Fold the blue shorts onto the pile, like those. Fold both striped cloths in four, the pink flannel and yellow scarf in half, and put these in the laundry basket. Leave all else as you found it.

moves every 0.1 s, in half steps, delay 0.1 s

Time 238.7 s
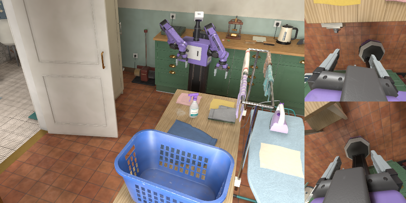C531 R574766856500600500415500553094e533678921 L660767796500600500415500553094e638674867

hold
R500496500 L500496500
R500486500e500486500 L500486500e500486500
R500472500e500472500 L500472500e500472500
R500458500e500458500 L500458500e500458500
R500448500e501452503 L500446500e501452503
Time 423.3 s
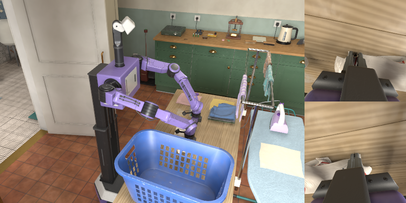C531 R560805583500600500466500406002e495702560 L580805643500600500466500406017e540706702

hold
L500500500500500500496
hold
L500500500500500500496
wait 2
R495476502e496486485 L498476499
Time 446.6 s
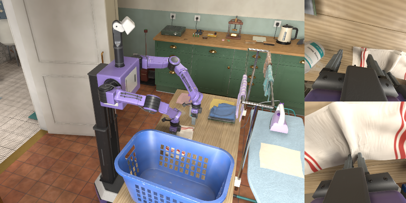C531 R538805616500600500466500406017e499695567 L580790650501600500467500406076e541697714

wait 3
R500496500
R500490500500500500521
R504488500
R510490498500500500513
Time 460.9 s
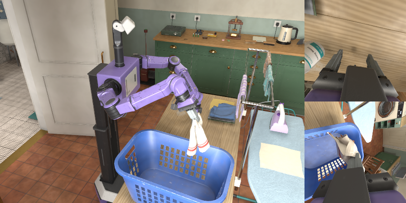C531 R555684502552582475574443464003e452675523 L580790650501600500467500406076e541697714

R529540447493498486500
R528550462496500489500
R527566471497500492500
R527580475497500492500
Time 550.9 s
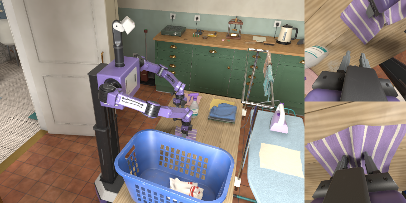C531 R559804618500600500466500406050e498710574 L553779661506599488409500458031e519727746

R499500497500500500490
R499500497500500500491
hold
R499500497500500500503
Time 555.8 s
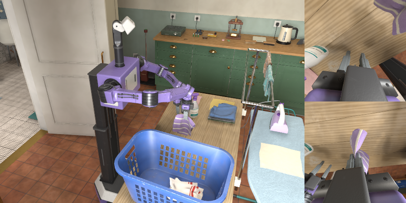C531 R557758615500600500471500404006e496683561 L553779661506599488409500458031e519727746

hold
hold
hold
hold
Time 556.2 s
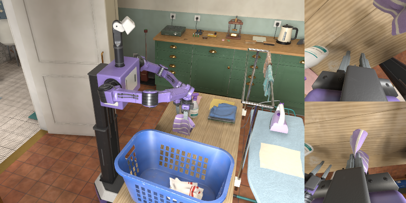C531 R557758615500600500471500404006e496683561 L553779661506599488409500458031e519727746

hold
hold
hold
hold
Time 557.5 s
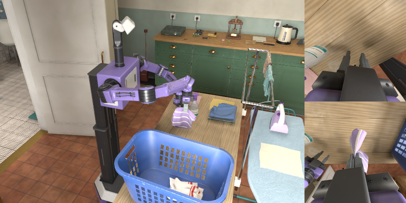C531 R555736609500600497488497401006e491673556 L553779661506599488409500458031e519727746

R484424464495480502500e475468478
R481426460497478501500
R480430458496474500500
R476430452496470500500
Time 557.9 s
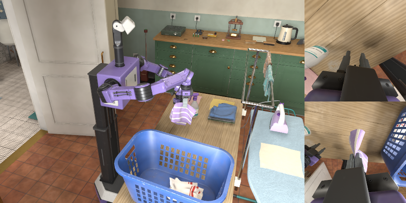C531 R551722602501600495503495400006e486667551 L553779661506599487409500458031e519727746

R471428447494466499500
R465428442494464499500e456478462
R461430436494464499500e453484459
R457434430494462499500e448490454
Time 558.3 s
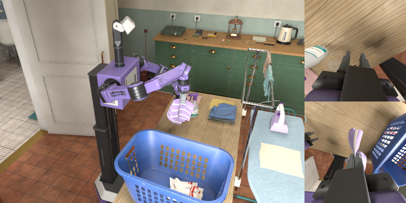C531 R545709591503600492525491404006e478662544 L553779661506599487409500458031e519727746

R455442426492462498500e444492454
R454454424492462498500e443502452
R454466424493462501500e440510453
R453478421496464500500e439518452
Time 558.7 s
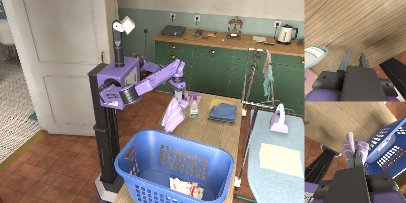C531 R537700577507599489548487413006e467662535 L553779661506599487409500458031e519727746

R449486419497466501500e434526452
R446488416499468502500e430530452
R445490413499468502500
R444492411499468502500
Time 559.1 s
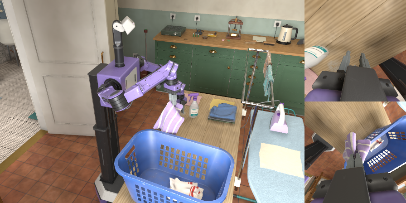C531 R527697562510599490565486426006e454668526 L553779661506599487409500458031e519727746

R442496411499466502500
R442496411499466502500
R442498411499468502500
R440500411501474503500e431538483
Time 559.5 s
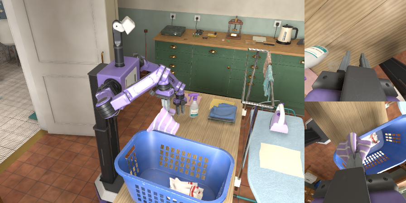C531 R517696545512599492580486442006e439674520 L553779661506599487409500458031e519727746

R441504409502478505500e435538488
R439512404503484508500
R437520398505488509500
R435526397504490511500
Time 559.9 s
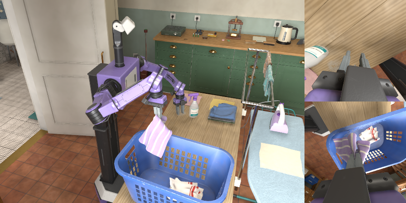C531 R505698528509600496587490451006e426681518 L553779661506599487409500458031e519727746

R437534403504492511500
R443538419504492511500
R450544437504492511500
R460546466506492511500
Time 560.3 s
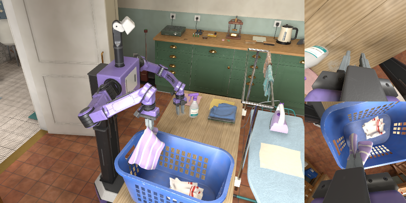C531 R494704512503600499590497456006e417686519 L553779661506599488409500458031e519727746

R468552488505494513500
R472564503506498516500
R474576508507500519500
R475588511507500519500
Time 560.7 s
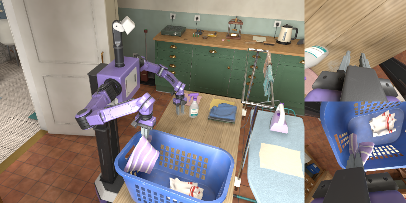C531 R488716511493600503591508458006e414689519 L553779661506599488409500458031e519727746

R477596511508500517500
R479598512508500517500
R480596510508500517500
R482592510508500517500
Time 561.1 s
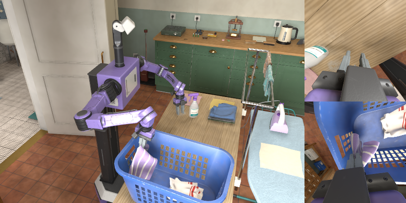C531 R484734513482598508589520459006e412691520 L553779661506599488409500458031e519727746

R486588507507500514500
R489586506506500511500
R491584505504500511500
R491584505504500511500
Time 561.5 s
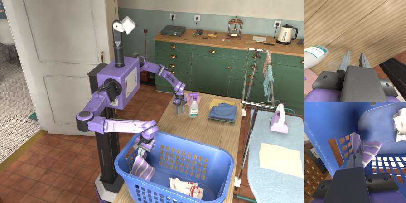C531 R482751514473596512587530460006e414692519 L553779661506599488409500458031e519727746

R492578503505500509500
R495552502504500506500
hold
R500504500
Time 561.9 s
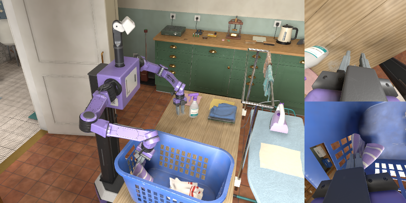C531 R481762514469594514585535461006e417692519 L553779661506599488409500458031e519727746

hold
hold
hold
hold
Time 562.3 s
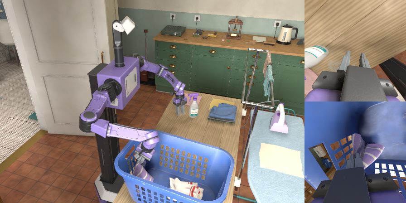C531 R481762514469594514585534461006e417692519 L553779661506599488409500458031e519727746

hold
hold
hold
hold
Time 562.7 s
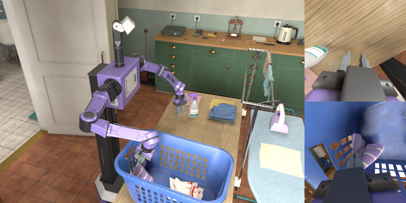C531 R481762514469594514585534461006e417692519 L553779661506599488409500458031e519727746

hold
hold
hold
hold
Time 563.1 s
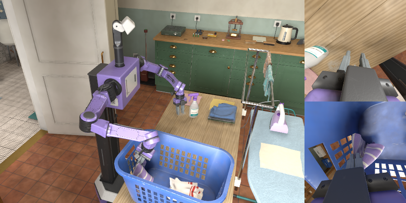C531 R481762514469594514585534461006e417692519 L553779661506599488409500458031e519727746

hold
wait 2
R500508500
R500520500
R502530501501500503500
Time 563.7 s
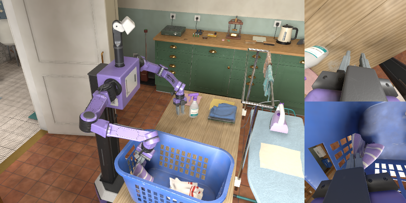C531 R481762514469594514585534461006e417692519 L553779661506599488409500458031e519727746

R503538499
R505542498501500503500
R505544498
R511542496501500503500
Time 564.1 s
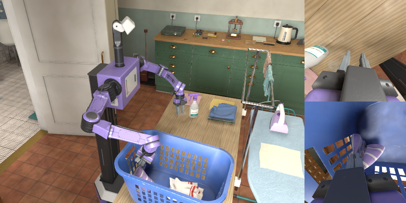C531 R482770514467593515585536461006e421693518 L553779661506599488409500458031e519727746

R514538493e531508499
R517532492e529508500
R516524494e524512500
R511512496500500500500e516504499
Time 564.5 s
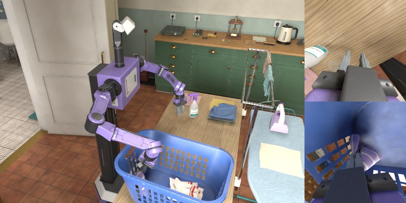C531 R484777513466593515584537461006e427694518 L553779661506599488409500458031e519727746

hold
hold
R500500500
hold
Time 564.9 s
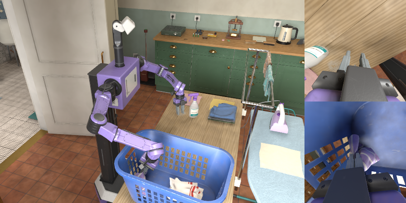C531 R485778512466593515584537461006e428694518 L553779661506599488409500458031e519727746

R503502499
R511504496
R519508491502500501500
R527512488
R533516486501500503500
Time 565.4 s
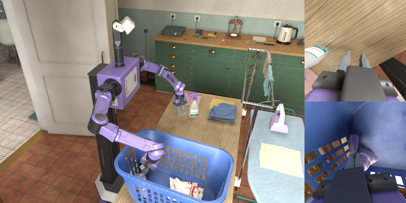C531 R487779511466593516584538461006e432695518 L553779661506599488409500458031e519727746

R535518485
R536520484
R539524483
R540526481500500500500
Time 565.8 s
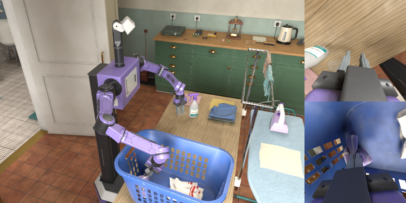C531 R493782509465592516584539462006e439696518 L553779661506599488409500458031e519727746

R542530480
R542532480
R543532483
R541532482
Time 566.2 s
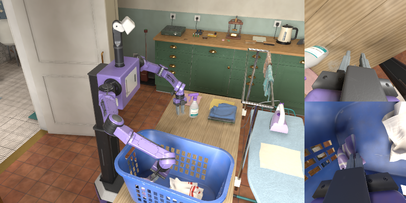C531 R501787505464592517583539462006e450699521 L553779661506599488409500458031e519727746

R538532484
R534532485
R531530486499500497500
R528528487497500497500
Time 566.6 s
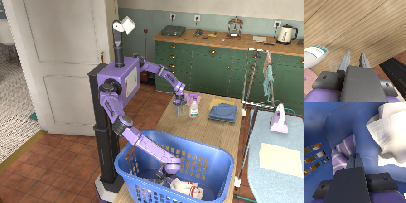C531 R508794502464592517584539462006e461704526 L553779661506599488409500458031e519727746

R526524488
R525522489
R517516492
hold
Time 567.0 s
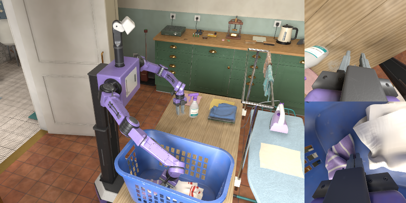C531 R514799499466593516584538461006e471711533 L553779661506599488409500458031e519727746

hold
hold
hold
hold
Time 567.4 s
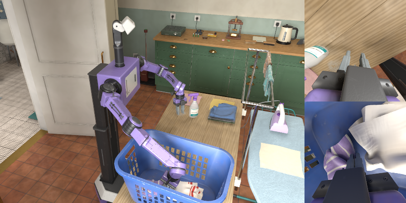C531 R514800499466593516584538461006e471712534 L553779661506599488409500458031e519727746

hold
hold
R499498502500500500512
hold
R500500500500500500512
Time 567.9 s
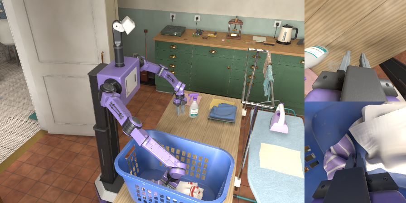C531 R514799499466593516584538461018e471711533 L553779661506599488409500458031e519727746

hold
R500500500
R505478498
R514448493498500499504
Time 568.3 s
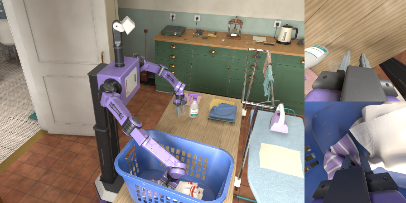C531 R514799499466593516584538461030e471711533 L553779661506599488409500458031e519727746

R515422491497506492500e462450463
R509414495492512483500e430436441
R501412498489518477500e403432438
R498416504487520476503
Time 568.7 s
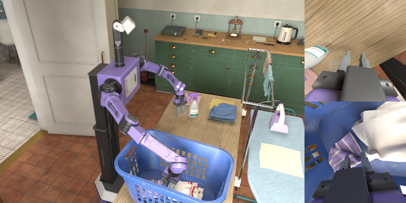C531 R517786498473595514584531456034e460700524 L553779661506599488409500458031e519727746

R498422504488524479500
R500430504489528482500
R499436506488530483500
R497438505487530485503
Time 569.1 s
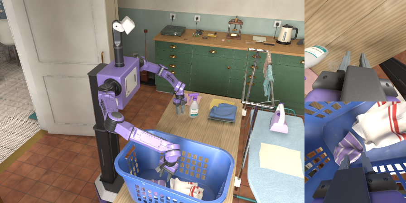C531 R516771498488599508579515441037e445692519 L553779661506599488409500458031e519727746

R495442506487530485500
R495448506489530486500
R496464505492522490500
R499482502
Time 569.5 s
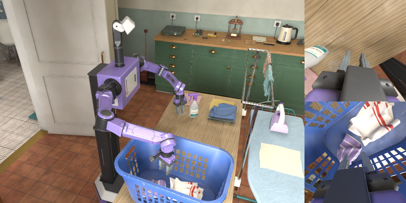C531 R516761500499600501567502426040e435689518 L553779661506599488409500458031e519727746

hold
hold
hold
R497510507500490500500
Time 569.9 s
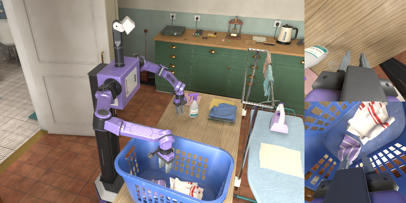C531 R516759500500600500565500424040e435689518 L553779661506599488409500458031e519727746

R495518515500480500500
R494528522500472500500
R497532521500470500500
R496540522500466500500
